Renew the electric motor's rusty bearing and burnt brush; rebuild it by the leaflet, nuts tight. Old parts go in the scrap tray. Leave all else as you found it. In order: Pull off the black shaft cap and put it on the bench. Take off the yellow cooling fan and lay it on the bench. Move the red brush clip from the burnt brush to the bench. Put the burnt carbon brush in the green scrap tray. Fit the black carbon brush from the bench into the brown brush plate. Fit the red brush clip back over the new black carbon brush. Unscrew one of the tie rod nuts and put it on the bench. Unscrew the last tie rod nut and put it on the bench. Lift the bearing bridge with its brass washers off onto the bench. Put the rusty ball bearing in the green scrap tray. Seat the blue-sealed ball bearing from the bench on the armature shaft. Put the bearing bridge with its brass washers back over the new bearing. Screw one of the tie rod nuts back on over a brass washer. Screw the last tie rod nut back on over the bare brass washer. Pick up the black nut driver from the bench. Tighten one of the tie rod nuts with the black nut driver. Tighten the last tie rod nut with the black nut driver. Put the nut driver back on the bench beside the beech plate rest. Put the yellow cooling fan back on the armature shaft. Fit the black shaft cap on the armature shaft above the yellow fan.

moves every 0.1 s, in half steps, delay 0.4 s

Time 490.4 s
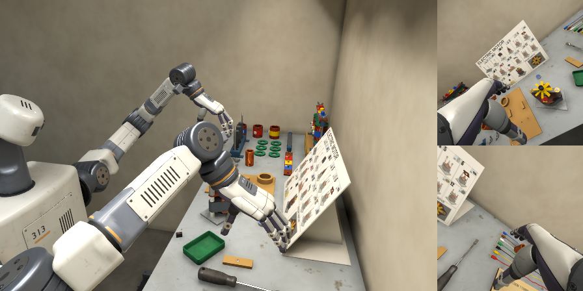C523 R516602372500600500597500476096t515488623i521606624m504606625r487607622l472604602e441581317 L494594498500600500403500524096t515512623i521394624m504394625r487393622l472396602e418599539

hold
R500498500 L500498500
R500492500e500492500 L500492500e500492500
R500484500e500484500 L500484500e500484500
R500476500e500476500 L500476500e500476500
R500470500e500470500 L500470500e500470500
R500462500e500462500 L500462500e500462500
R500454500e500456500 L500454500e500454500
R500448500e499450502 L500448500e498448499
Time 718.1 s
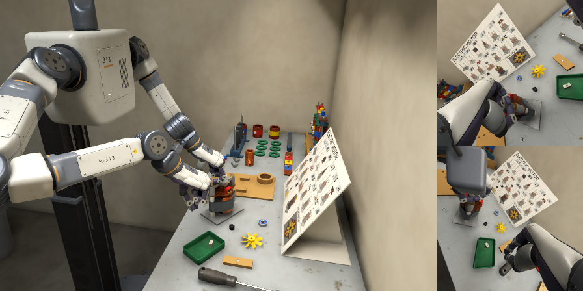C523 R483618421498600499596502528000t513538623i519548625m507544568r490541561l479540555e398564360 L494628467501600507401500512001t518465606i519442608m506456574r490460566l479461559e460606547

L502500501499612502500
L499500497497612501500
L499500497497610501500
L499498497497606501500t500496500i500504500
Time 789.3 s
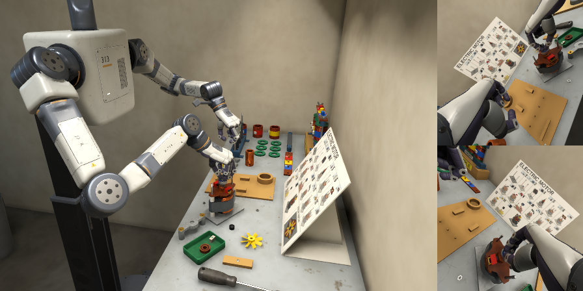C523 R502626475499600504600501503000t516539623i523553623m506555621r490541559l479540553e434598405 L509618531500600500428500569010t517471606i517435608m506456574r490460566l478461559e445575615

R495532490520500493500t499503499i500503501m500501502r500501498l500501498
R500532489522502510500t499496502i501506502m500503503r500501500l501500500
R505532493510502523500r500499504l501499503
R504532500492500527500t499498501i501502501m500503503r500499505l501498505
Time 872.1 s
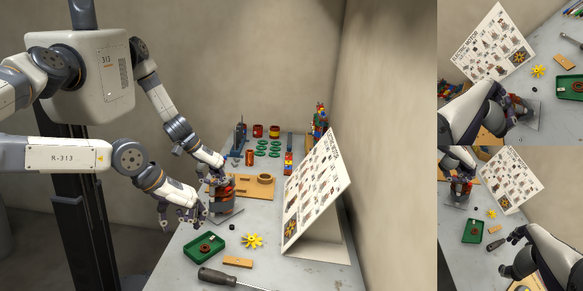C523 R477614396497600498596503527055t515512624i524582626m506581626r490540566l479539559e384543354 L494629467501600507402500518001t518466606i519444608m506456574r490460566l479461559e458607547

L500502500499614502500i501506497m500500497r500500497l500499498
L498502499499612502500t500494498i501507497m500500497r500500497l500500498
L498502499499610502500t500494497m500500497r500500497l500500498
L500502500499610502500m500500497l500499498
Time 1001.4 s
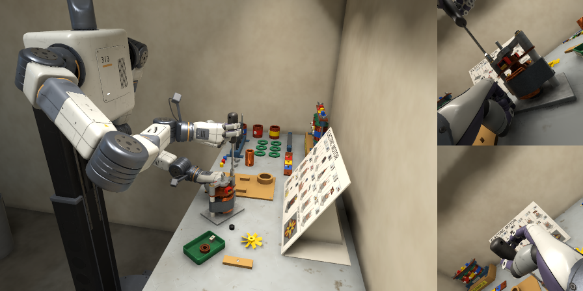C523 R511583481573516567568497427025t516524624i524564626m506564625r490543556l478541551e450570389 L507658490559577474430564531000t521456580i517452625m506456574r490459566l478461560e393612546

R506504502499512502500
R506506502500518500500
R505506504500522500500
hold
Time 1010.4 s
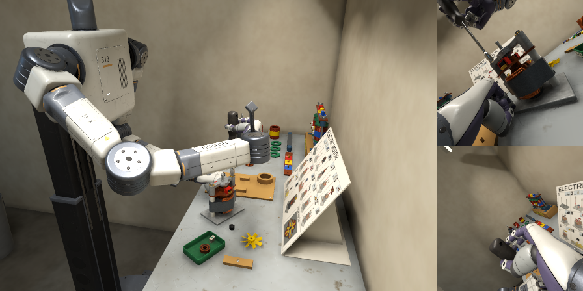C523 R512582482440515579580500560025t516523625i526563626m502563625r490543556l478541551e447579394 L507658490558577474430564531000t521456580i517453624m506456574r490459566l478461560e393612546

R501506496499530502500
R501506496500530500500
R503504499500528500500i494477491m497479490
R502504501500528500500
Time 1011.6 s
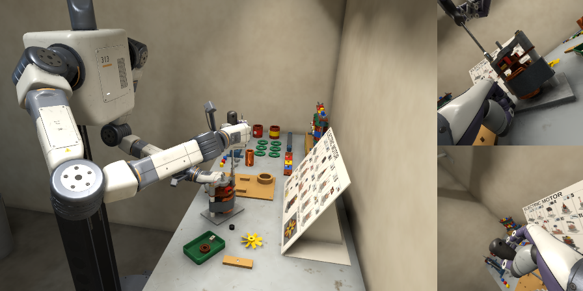C523 R512583482495515599600500505025t517523625i524563626m508563625r490543556l478541551e432573375 L507658490559577474430564531000t521456580i517451625m506456574r490459566l478461560e393612546

R499508502498528499500
R500506500498528499500
R501508503500528500500m496479490
R501508503499528502500 Li504518492
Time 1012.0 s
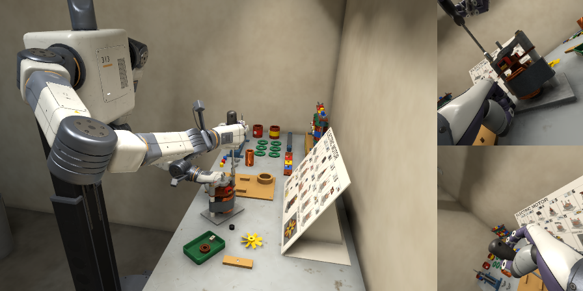C523 R512583481515514598599500485025t517523625i525563626m511563625r490543556l478541551e442551372 L507658490559577474430564531000t521456580i517452625m506456574r490459566l478461560e393612546

R500508504499528502500m499478489
R500510504499528502500m502476488
R500508504500528500500t503545480m500477488
R502504505500528500500m495480490 Li504516493
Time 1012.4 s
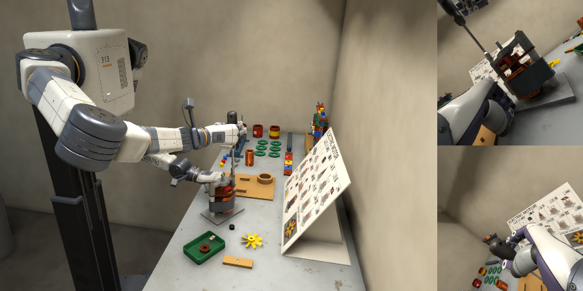C523 R511582481534514593594499465025t515523625i524563626m504563626r490543556l478541551e446550375 L507658490559577474430564531000t521456580i517452625m506456574r490459566l478461560e393612546

R502504505500530500500
R502504505500530500500
R502504505500528500500 Li503515493
R502504505500528500500
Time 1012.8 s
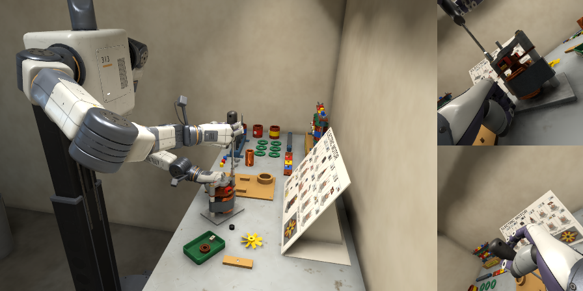C523 R511583481552515584585499448025t516523625i525563626m510563625r490543556l478541551e449554380 L507658490558577474430564531000t521456580i517453624m506456574r490459566l478461560e393612546

R502506505501528498500
R502504505501530498500
R505504504498530499500
R504506506500530500500
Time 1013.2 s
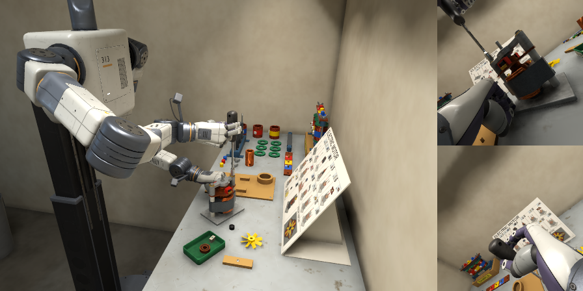C523 R511583481567515572573500432025t516523625i525563626m511563625r490543556l478541551e453561387 L507658490558577474430564531000t521456580i517453624m506456574r490459566l478461560e393612546

R505506504500522500500
R506506502500512500500
Rt502545480i496478491m494479490
hold
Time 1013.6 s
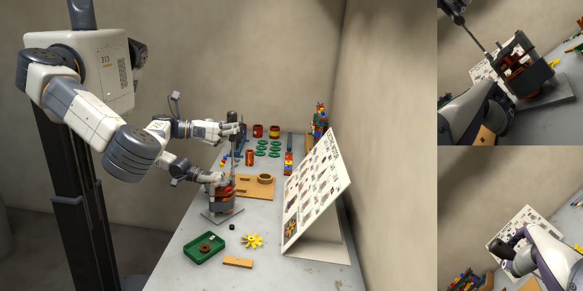C523 R511583481581515557558499419025t517523625i525563626m511563625r490543556l478541551e456569396 L507658490558577474430564531000t521456580i517452625m506456574r490459566l478461560e393612546

R508506501
R508508501499498502500t503543482i495479492m502479489
R511506498501488503500t502539485i495482493m504481491e486500475
R511504493503480503500t501536487i496483493m505482491e470500454
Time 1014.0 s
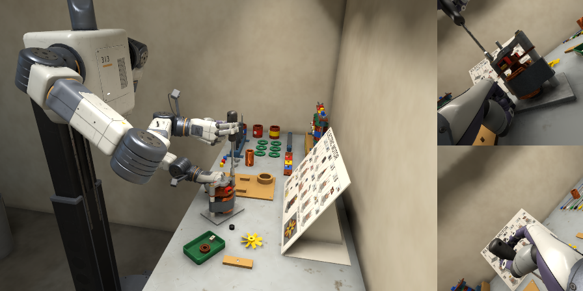C523 R510583481585514551551499414025t516523625i525563626m505563626r490543556l478541551e457571399 L507658491558577474430564531000t521456580i517452625m506456574r490459566l478461560e393612546

R509500493506482502500t500533488i497484494m504483492e474500462
R508494497504488501500t499531490i497485495m501485493e486494475
R509492499502480501500t499530490i497486495m500486494
R511496498500464500500t499529491
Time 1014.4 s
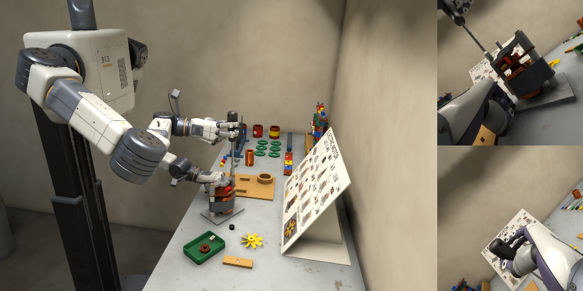C523 R511582481582515555555499417026t516523625i524563626m503563626r490543556l478541551e454570395 L507658491558577474430564531000t521456580i517452625m506456574r490459566l478461560e393612546

R515500495500450500500i498487496
R515500495500440500500t502528492e463434424
R514500497500434500500i498488496m499486494e460436431
R516500497500430500500e459450444
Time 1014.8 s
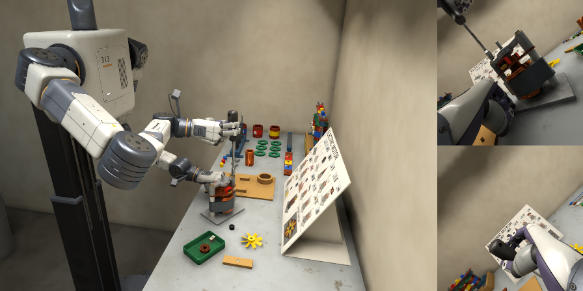C523 R511581481574515565566502425026t514523625i524563626m506564626r490543556l478541551e450566387 L507658491558577474430564531000t521456580i517452625m506456574r490459566l478461560e393612546

R515500499500434500500
R513500499500438500500
R513502501499446502500t504528492
R513508499497454503500e457604522
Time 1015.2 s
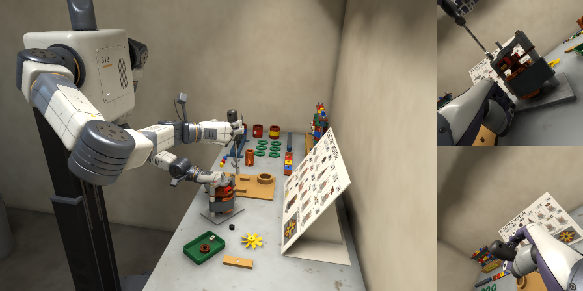C523 R512581481541514590591501458026t513522625i524562626m506564626r490543556l478541551e443555374 L507658490558577474430564531000t521456580i517452625m506456574r490459566l478461560e393612546

R514508497497458503500e473598537
R513504499500458500500e499568542
R516502504502448501500
R516500508502438501500t504528492 Li504517492
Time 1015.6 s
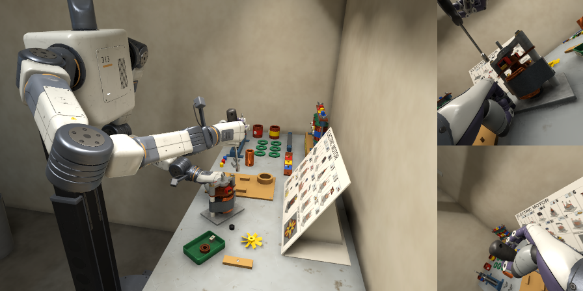C523 R512580482502514599600501498026t513522625i524562626m506564626r490543556l478541551e435566374 L507658490558577474430564531000t521456580i517452625m506456574r490459566l478461560e393612546

R516500508500432500500t505528492
R515500510500430500500e595472581
R514500509500432500500e599458589
R512500509500438500500e593454598
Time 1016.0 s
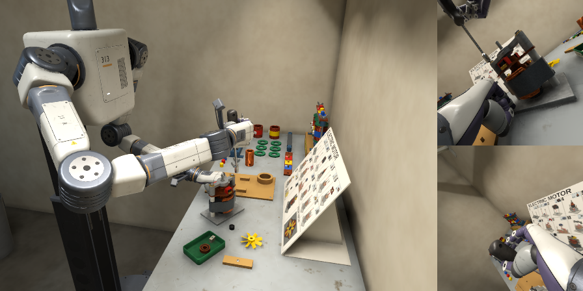C523 R513581482469514594595502531026t513522625i524562626m506564626r490543556l478541551e440577384 L507658490559577474430564531000t521456580i517452625m506456574r490459566l478461560e393612546

R510502508499448502500
R508502507499456502500
R507504505497462501500
R507504505498468499500
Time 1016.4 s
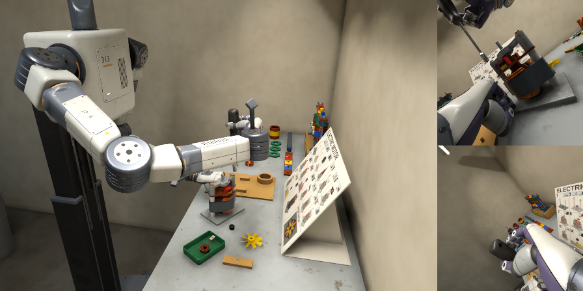C523 R513580483430514570570501571026t515522625i524563626m506564626r490543556l478541551e458570402 L507658490559577474430564531000t521456580i517452624m506456574r490459566l478461560e393612546

R507502503500480500500
hold
Li504516493
hold
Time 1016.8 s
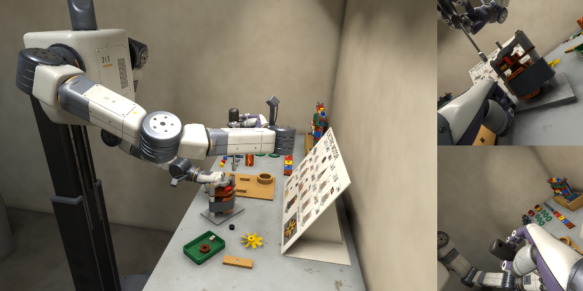C523 R513580483412514546546502589026t515522625i524563626m506564626r490543556l478541551e469563421 L507658490559577474430564531000t521456580i517452624m506456574r490459566l478461560e393612546

hold
R501504498495500502500
R495506496492500503500 Li503515493
hold
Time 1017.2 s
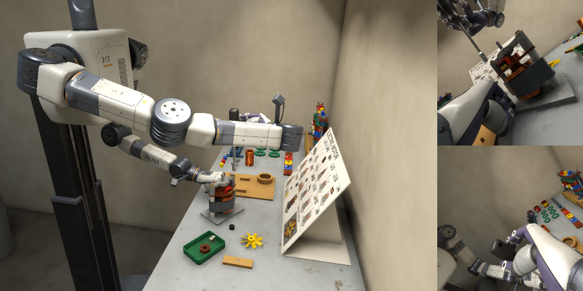C523 R513580483410514540541501591026t515522625i524563626m506564626r490543556l478541551e471561426 L507658490558577474430564531000t521456580i517452624m506456574r490459566l478461560e393612546

R501504498497500501500
Li503515493
R506502500
hold
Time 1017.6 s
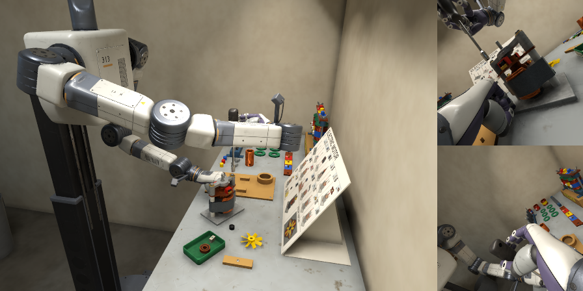C523 R512581483409514540541505591026t515522625i524563626m506564626r490543556l478541551e470562422 L507658490558577474430564531000t521456580i517453624m506456574r490459566l478461560e393612546

hold
hold
hold
hold
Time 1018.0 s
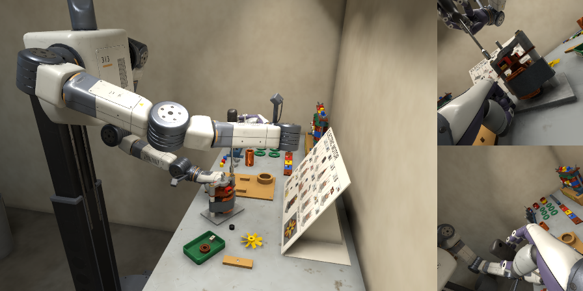C523 R512581483409515540541505591026t515522625i524563626m506564626r490543556l478541551e470562422 L507658491558577474430564531000t521456580i517452625m506456574r490459566l478461560e393612546

R506504500
R507508503
R507510503
R507510503
R509508499500504500500 Li503516493
R510506497500510500500
R507504498500512500500
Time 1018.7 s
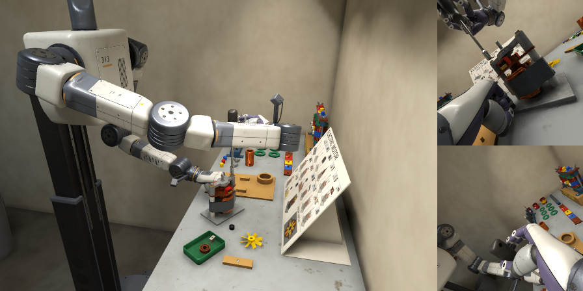C523 R512581483409515540541505591026t515522625i524563626m506564626r490543556l478541551e470562423 L507658491559577474430564531000t521456580i517452625m506456574r490459566l478461560e393612546

R501504503500512500500
R497504501500512500500
R497504497500514500500
R501504492499514502500
